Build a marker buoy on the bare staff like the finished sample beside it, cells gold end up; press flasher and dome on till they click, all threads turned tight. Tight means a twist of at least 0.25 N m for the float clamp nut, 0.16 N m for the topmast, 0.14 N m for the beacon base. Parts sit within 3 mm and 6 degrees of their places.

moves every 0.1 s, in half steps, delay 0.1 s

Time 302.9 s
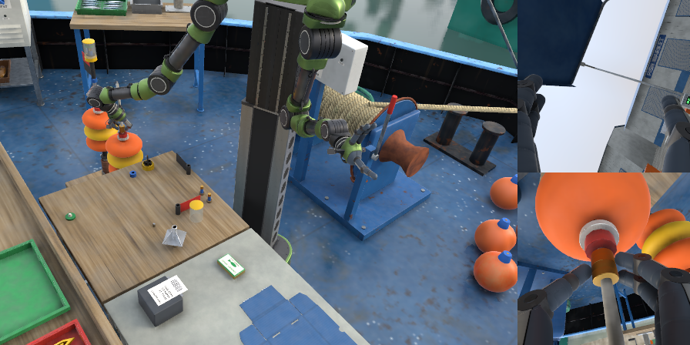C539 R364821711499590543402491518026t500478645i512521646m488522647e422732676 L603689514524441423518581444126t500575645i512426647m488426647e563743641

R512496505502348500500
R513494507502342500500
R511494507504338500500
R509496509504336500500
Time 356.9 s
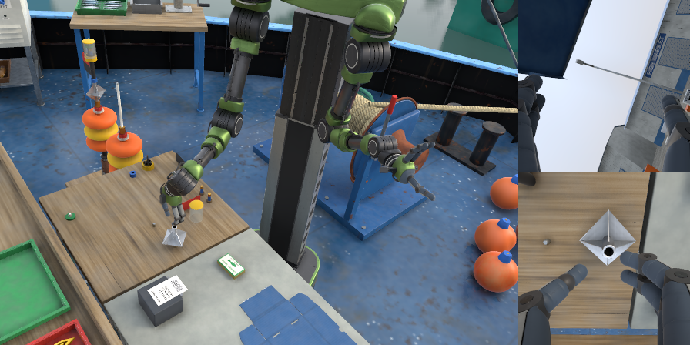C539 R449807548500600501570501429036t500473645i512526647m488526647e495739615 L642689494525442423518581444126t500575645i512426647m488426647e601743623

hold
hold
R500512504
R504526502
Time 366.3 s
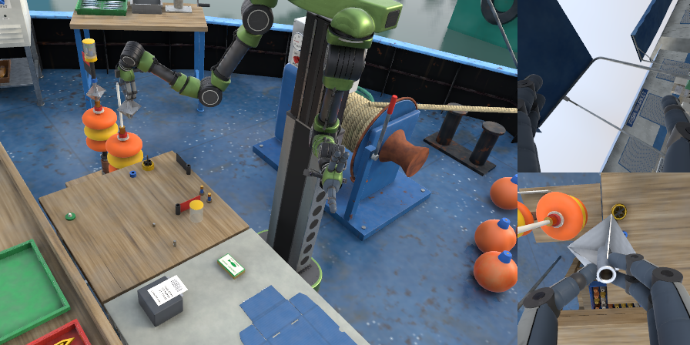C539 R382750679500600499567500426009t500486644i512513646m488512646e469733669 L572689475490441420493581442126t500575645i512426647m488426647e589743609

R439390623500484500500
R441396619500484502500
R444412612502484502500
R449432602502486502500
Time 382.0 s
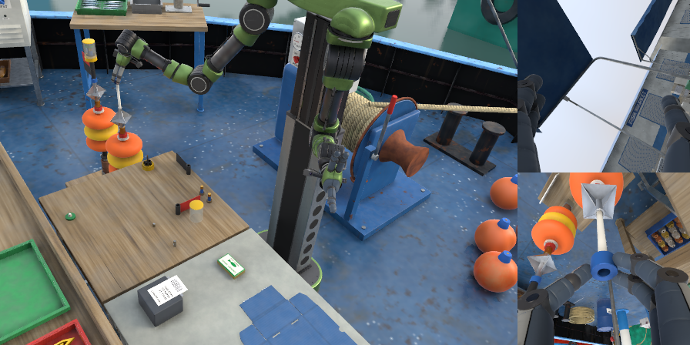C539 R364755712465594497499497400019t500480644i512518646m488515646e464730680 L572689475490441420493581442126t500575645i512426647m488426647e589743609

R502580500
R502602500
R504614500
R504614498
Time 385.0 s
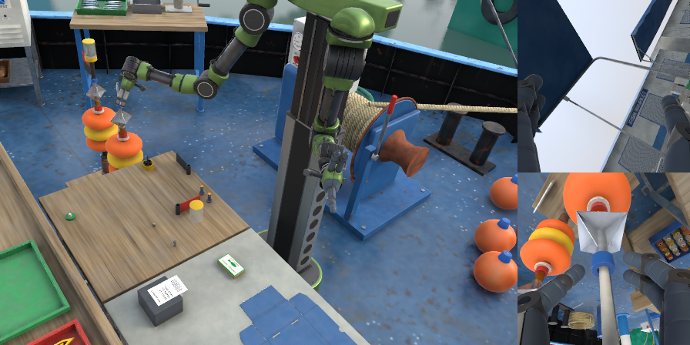C539 R368784712466594497499497400042t500470645i512529646m488529647e471734679 L572689475490441420493581442126t500575645i512426647m488426647e589743609

R532466501
R536466497500502498500t500503500i500498500m500498500
R541464496500502496500t500511497i500492498m500491498
R551472486501504490500t500504499i500497499m500497499
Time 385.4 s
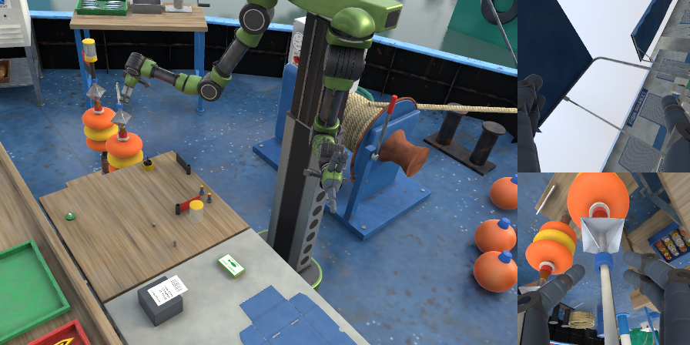C539 R372779712466594497499497400041t500471645i512529646m488529647e475736678 L572689475490441420493581442126t500575645i512426647m488426647e589743609

R567488474499506486500t500512497i500490498m500490498
R584512457500506482500t500496501i500502501m500502501
R604538439500506482500
R617556426500506482500t500493502
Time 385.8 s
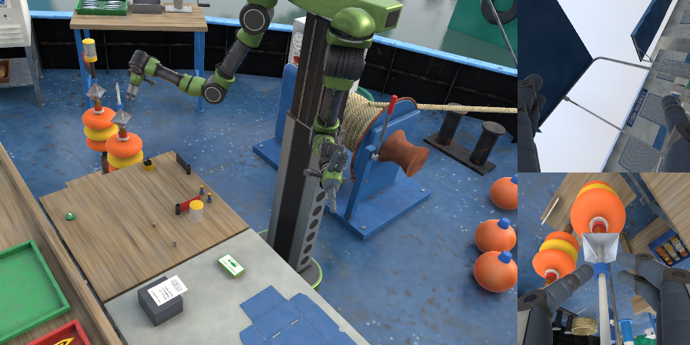C539 R381776709471596498496497400024t500480643i512521645m488521645e480738677 L572689475490441420493581442126t500575645i512426647m488426647e589743608

R628566419501506484500
R632570415501506486500
R634572413501506488500
R634574415499506490500
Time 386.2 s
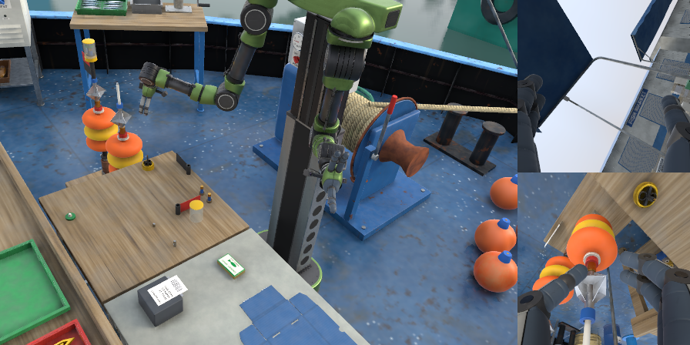C539 R399786697480598500493498400035t500473645i512526646m488525646e495743672 L572689475490442420493581442126t500575645i512426647m488426647e589743608

R632574415499506490500
R632576413499506490500
R630576413499506488500
R628576413499506486500
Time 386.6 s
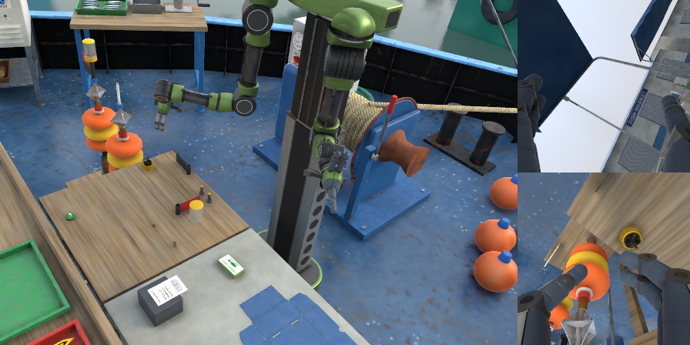C539 R422799682485599501489499401035t500473645i512526646m488525646e516746670 L572689475490442420493581442126t500575645i512426647m488426647e589743608

R624576417497506486500
R615576422497506486500
R602574433497508486500
R581570445497508486500
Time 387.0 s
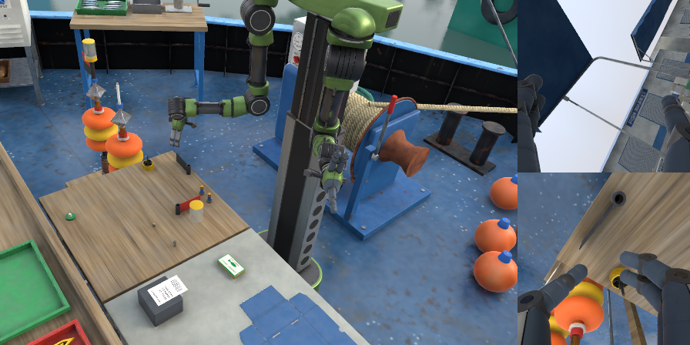C539 R439809671491600501486500401035t500473645i512526646m488525646e525745672 L572689475490442419493581442126t500575645i512426647m488426647e589743608

R560564461497508488500
R538550475499506490500
R521532486
hold
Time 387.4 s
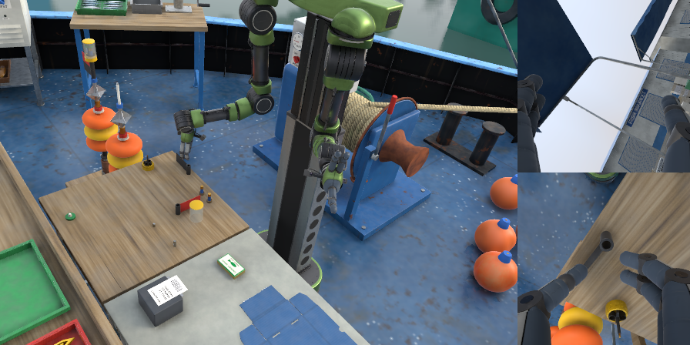C539 R450819664498600500482500402035t500473645i512526646m488525646e527745674 L572689475490442420493581442126t500575645i512426647m488426647e589743608

R504506498498500498500
hold
hold
hold
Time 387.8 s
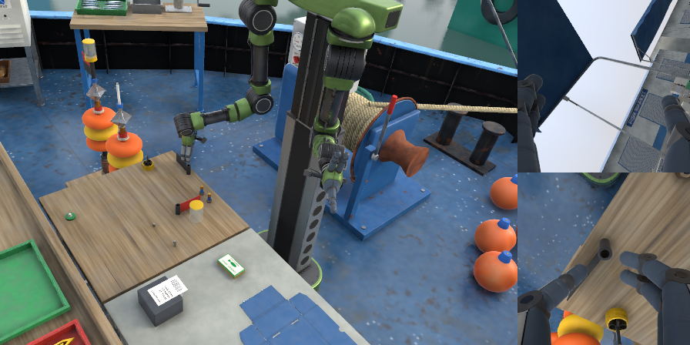C539 R451821663500600500481500402035t500473645i512526646m488525646e527745674 L572689475490442420493581442126t500575645i512426647m488426647e589743608

R500512500
R500526502
R502538502
R502542502500502500500
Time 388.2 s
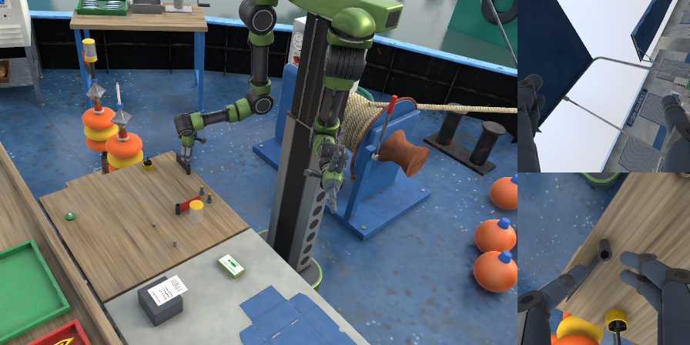C539 R451823663500600500481500402035t500473645i512526646m488525646e526745674 L572689475490442420493581442126t500575645i512426647m488426647e589743608

R502542500
R502540500
R502536500
R502530502
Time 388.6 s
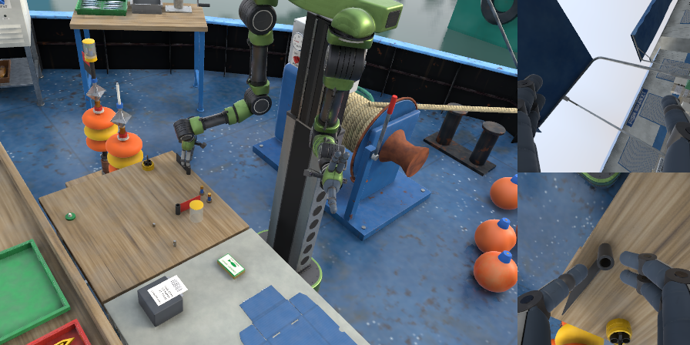C539 R451830663500600500481500402035t500473645i512526646m488525646e524745673 L572689475490442420493581442126t500575645i512426647m488426647e589743608

R502524502
R502520502
R502514500
hold
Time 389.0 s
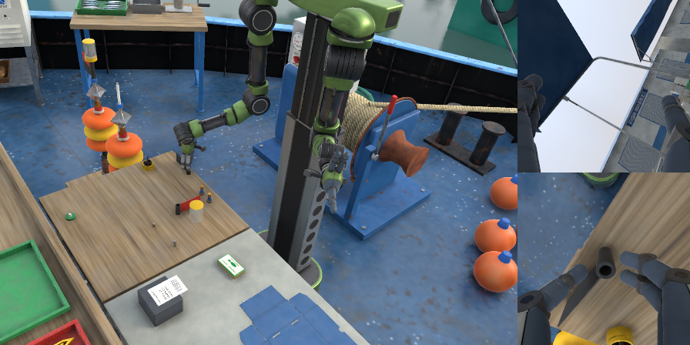C539 R451834663500600500481500402035t500473645i512526646m488525646e523745673 L572689475490442420493581442126t500575645i512426647m488426647e589743608

hold
Rt500504500i500497500m500496500
Rt500505500i500496500m500495500
Ri500496500
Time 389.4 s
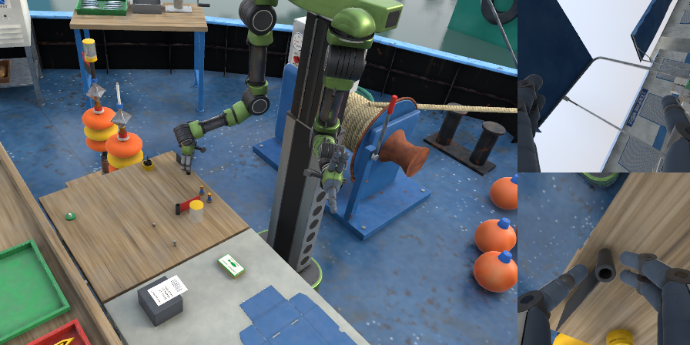C539 R451835663500600500481500402032t500475645i512525646m488524646e523745673 L572689475490442420493581442126t500575645i512426647m488426647e589743608

Rt500505500i500496500m500495500
Rt500505500i500496500m500495500
Rt500505500i500496500m500495500
Rt500505500i500496500m500495500
